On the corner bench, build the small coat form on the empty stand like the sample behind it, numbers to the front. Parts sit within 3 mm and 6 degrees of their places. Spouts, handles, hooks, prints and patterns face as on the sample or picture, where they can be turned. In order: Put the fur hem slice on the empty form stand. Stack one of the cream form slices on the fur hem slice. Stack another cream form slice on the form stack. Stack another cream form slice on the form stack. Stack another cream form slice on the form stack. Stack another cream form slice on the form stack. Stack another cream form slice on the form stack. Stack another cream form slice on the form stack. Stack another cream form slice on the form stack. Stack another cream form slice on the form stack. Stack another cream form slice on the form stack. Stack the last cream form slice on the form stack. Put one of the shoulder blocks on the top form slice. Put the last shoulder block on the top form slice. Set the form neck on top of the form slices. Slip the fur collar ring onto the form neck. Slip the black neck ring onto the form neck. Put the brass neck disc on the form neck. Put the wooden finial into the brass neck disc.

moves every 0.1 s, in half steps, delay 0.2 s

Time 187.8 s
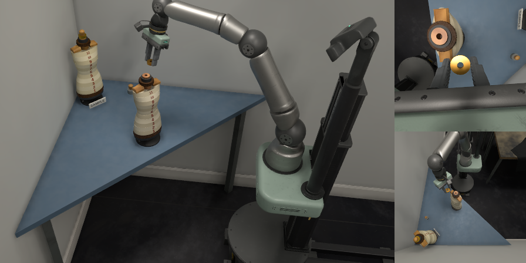C544 R470753604481597484435500576033e563707577

R494518476500502500500
R498514494
hold
R501500502
hold
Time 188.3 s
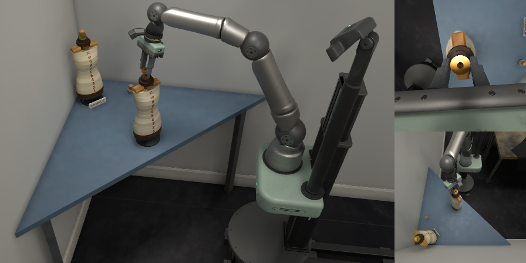C544 R466753592480597484438500578033e564706573

R500502500
R500512500
R501520502
R501518502
R500514500
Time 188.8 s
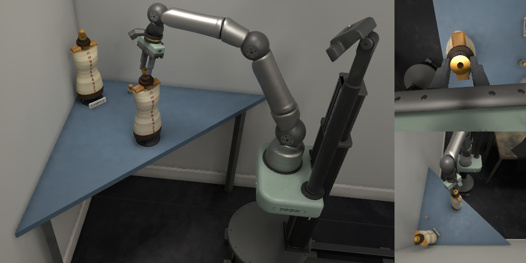C544 R467754592480597484438500578033e564706573

R499508498
hold
hold
hold
hold
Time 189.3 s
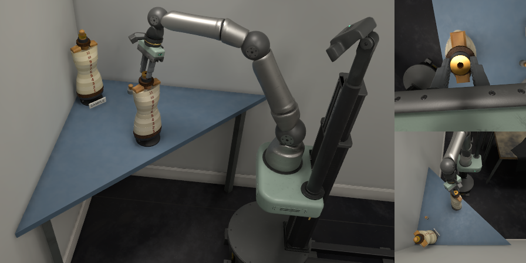C544 R467757592480597484438500578033e564705573

hold
R502500499500500500516
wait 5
R498478501
R498460507500502500500
R489466531502510499500
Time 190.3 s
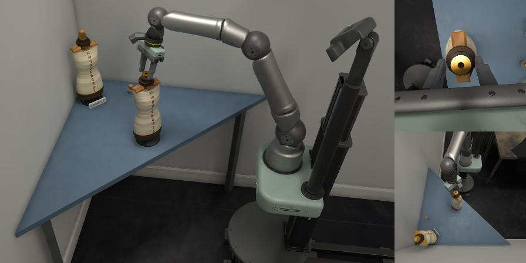C544 R467757592480597484438500578049e564705572

R478484560502518499500
R468498583503526500500
R465506595503532500497
R464522594501532502500
R466540587502532503500
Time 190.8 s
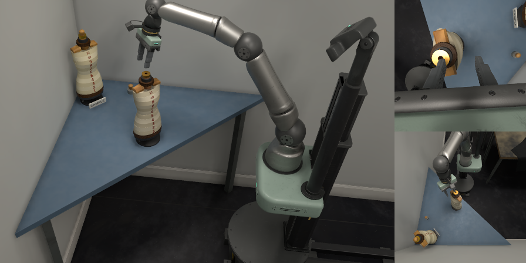C544 R462751604478597488449499586049e558711577

R471558576504534505500
R473574569504534505496
R476584567502532503500
R476586564502532503500
R478588563502532506500
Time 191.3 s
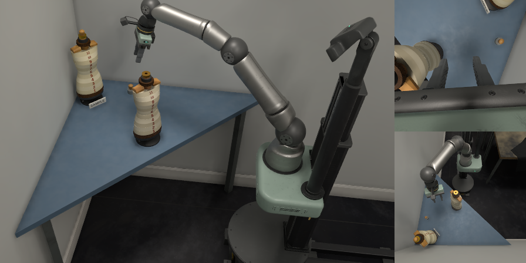C544 R454764627474597498478497598042e548721586

R477588561502532506500
R478586563502532506500
R475588562501532507500
R478586563502532509500
R476588564502532509500
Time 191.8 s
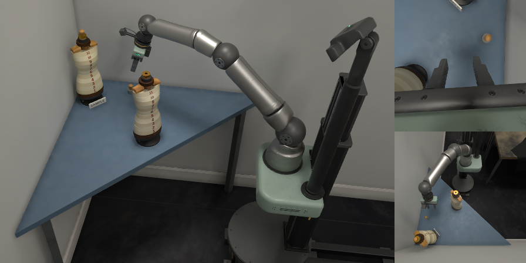C544 R447788644471595507509495599042e541731592

R477586561500532510500
R477586561500530510500
R479580557500528510500
R481574553500526510500
R485556542499520508500
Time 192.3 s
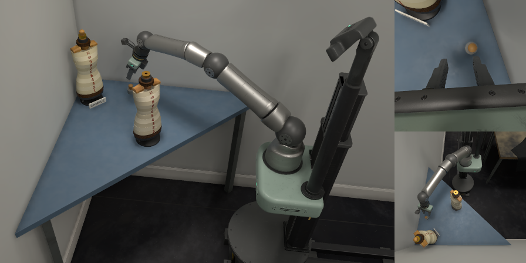C544 R442810660467593516536497593042e534749599

R488538527499514506500
R494520515
R498506504501502502500
hold
hold
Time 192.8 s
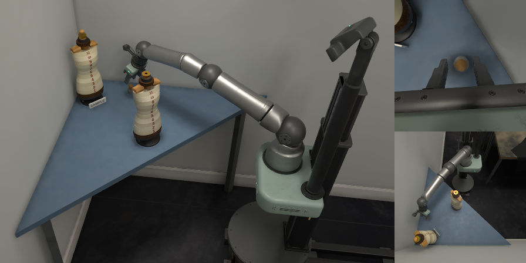C544 R437826671465591522554500584042e531765605

R500520500
R500536500
R498542501
R498536501
R500524500
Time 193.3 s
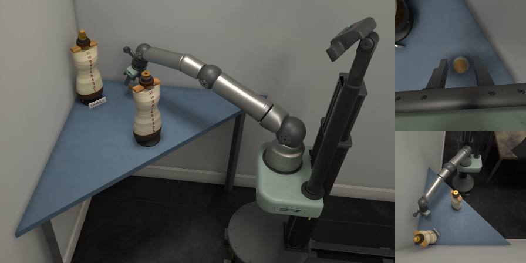C544 R437830672464591523554500584042e531765605

hold
hold
hold
R500498500500500500460
R500498500500500500460
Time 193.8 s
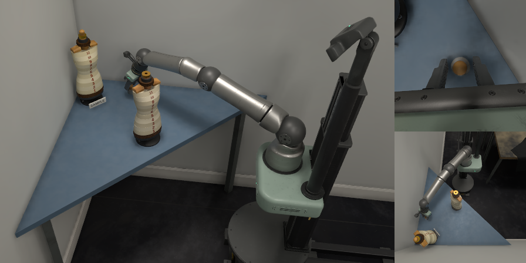C544 R437835672464591523554500584042e530768605

R500500500500500500464
hold
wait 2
R500478500
R500456500
R502442493
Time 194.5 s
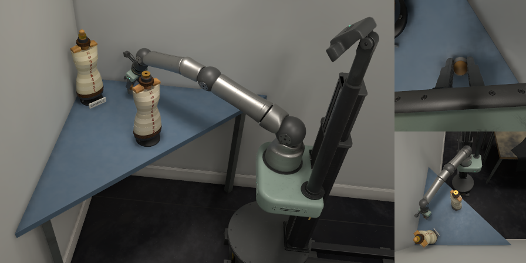C544 R437835671464591523554500584022e530768605

R506444485
R511432466500496500500
R518426448499494498500e516404452
R522420434499494498500
R524420433500494500500
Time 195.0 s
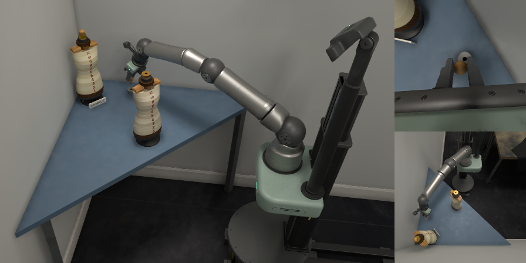C544 R439818666464590522552500585022e532755601

R525418435500494500500
R524418433499496498500
R524418433499496498500
R525418435499494498500
R525420435499494498500
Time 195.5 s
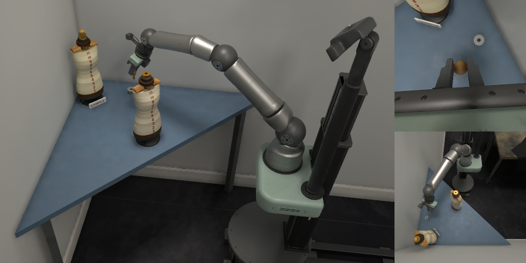C544 R446795648463591520548500588022e540730587

R523418432500494500500
R523418432502494499500
R525418435500494500500
R524420436500494500500
R524418433500494500500
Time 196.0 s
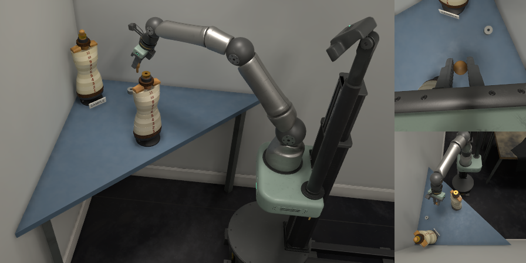C544 R452772629462591518543500590022e552714575

R523418432499494498500
R525418435499494498500
R524424433500494500500
R525432428500494500500
R527452424500494500500
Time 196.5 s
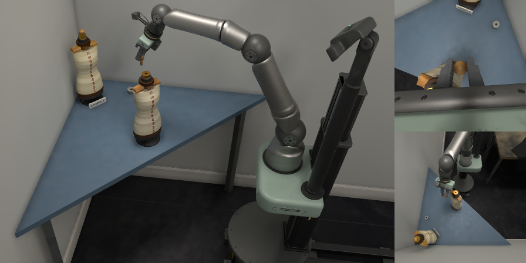C544 R459750611461591516538500593022e564704566

R526474426500496500500
R519500450
R508520478
R501518494
R500506497500498500500
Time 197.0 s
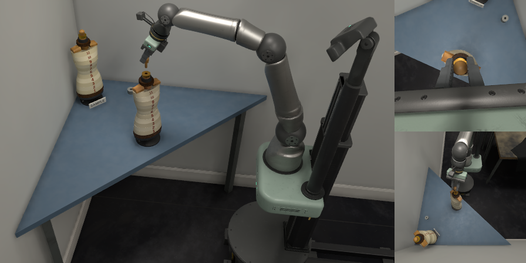C544 R466742594460590515535500594022e575699560

R500500500
hold
hold
hold
R498514501
R498526501503500500500
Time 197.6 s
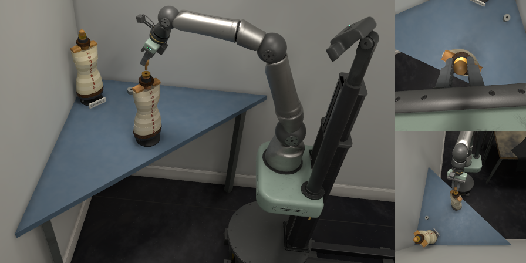C544 R466743593460590514534500594022e576698559

R500526500
R502518499
R500510500
hold
hold
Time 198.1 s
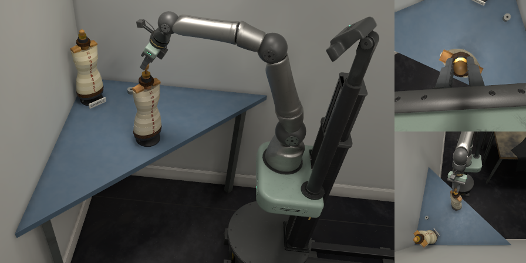C544 R465748593460590516534499594022e576698559

hold
R500512500
R500524500
R499528498
R500526500
R500518500
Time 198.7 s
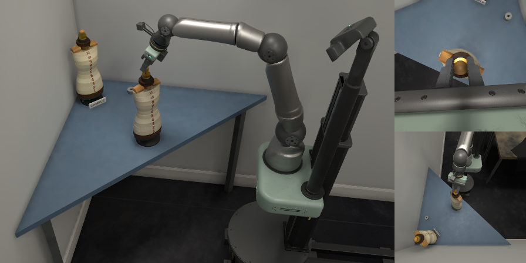C544 R465751593460590515534499594022e576698559

hold
hold
R499512498
R499514498
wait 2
R499508498
R500502500
R500500500
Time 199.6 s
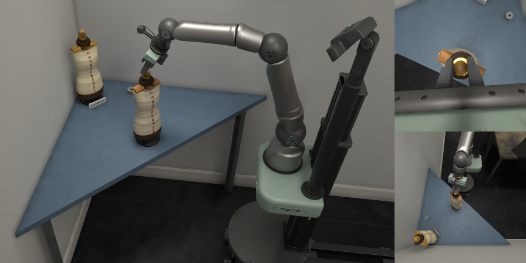C544 R465754593459590516534499594022e576698559

hold
hold
R500500500500500500520
hold
hold
hold
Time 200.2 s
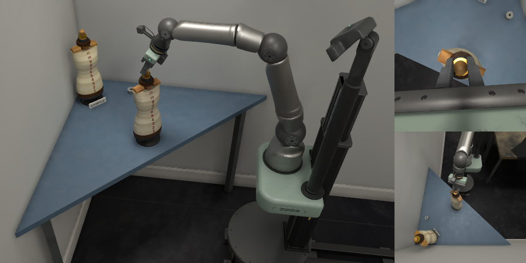C544 R465754593459590516534499594022e576698559

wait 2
R506482498
R512464496
R527460492
R540462489
R559464485
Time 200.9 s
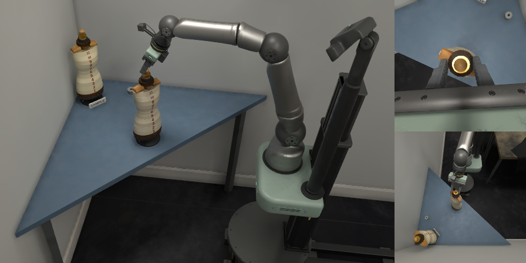C544 R467750593459590516534499594042e578698559

R575466479500500500506
R585466479
R587468478499500498521
R587468478
R585466479500500500536
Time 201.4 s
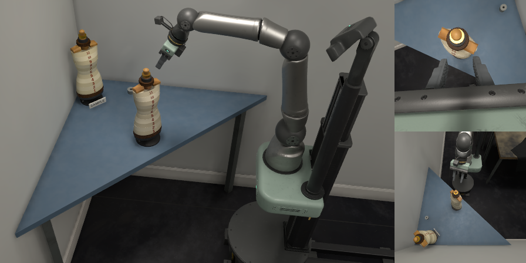C544 R484740588459590516534499594042e596693558

R578468480
R568474483499500498532
R551480488
R535486490
R518494494502500499500
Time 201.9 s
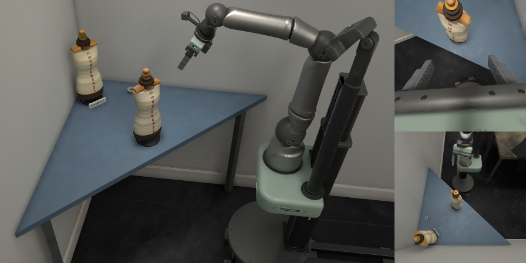C544 R506731582459590515534499594108e618693558

hold
hold
hold
hold
hold
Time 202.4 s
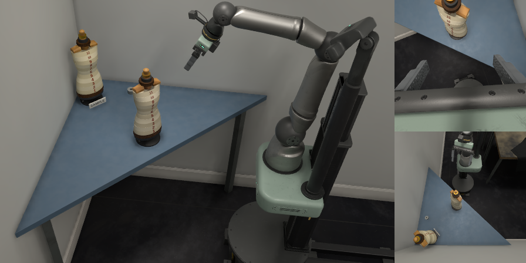C544 R511730581459590516534499594110e623693558

hold
hold
hold
hold
hold
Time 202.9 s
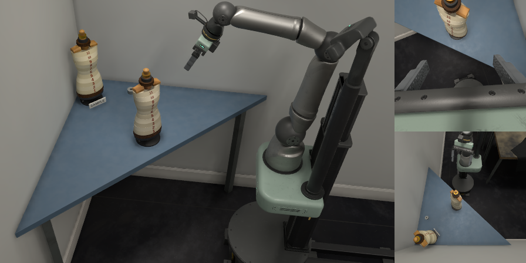C544 R511730581460590516534499594110e623693558

hold
hold
hold
hold
hold
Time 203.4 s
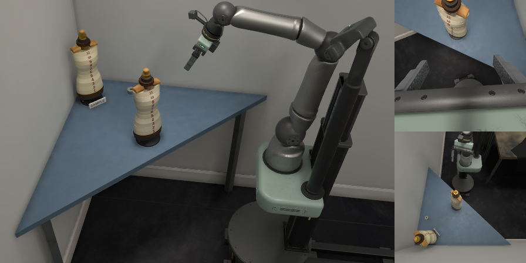C544 R511730581460590516534499594110e623693558

done
